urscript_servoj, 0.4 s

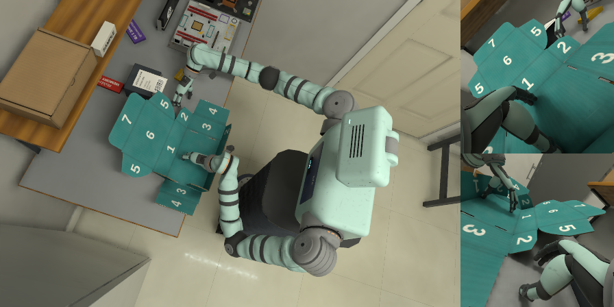R joints 56 34 -18 52 114 -95 -28, 604 -212 841, -14 21 -97, 43 89 13, 48, tips 13 9 104, 18 70 105, 3 69 105. L joints 38 13 -41 110 39 -116 93, 471 12 835, 4 -6 -100, -100 0 -4, 81, tips 12 10 103, 18 -89 104, 3 -90 105. Torso joints 227. Base. Camera 451 331 1961, -8 -33 -94, -94 -29 19
servoj([0.9729, 0.5944, -0.3167, 0.9002, 1.9916, -1.6571, -0.4874]) # right
rq_move(104) # right
set_thumb([0.013, 0.009, 0.104]) # right
set_index([0.018, 0.070, 0.105]) # right
set_middle([0.003, 0.069, 0.105]) # right
servoj([0.6620, 0.2226, -0.7180, 1.9173, 0.6736, -2.0224, 1.6200]) # left
rq_move(0) # left
set_thumb([0.012, 0.010, 0.103]) # left
set_index([0.018, -0.089, 0.104]) # left
set_middle([0.003, -0.090, 0.105]) # left
set_torso([0.227])
set_base([0.000, 0.000, 0.0000])

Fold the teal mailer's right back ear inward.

servoj([0.8565, 0.6405, -0.3304, 1.1915, 1.9737, -1.6155, -0.3288]) # right
rq_move(103) # right
set_middle([0.003, 0.070, 0.105]) # right
servoj([0.6559, 0.2444, -0.7390, 1.9007, 0.6531, -1.9630, 1.6075]) # left
set_thumb([0.012, 0.010, 0.104]) # left
set_middle([0.003, -0.089, 0.105]) # left
set_base([0.000, 0.000, -0.0001])
